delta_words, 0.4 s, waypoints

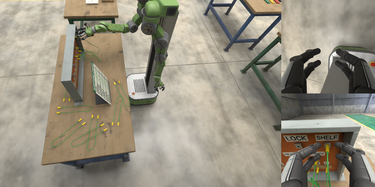R -503 997 1165, -94 31 -15, -16 0 99, 34, tips 18 -25 146, 18 25 147, -18 29 147, -18 -29 147. L 358 1541 944, 29 96 -7, -95 27 -14, 40, tips 18 28 147, 18 -28 147, -18 -28 147, -18 28 147. Base. Camera 2112, 7 87 49, 100 -8 0

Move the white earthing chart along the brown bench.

R right 41 up 12 away 6 tipaway 0 open 1t500500500i500500500m500497500r500504499 L right 0 open 1t500500500i500500500m500500500r500500500 B500500500
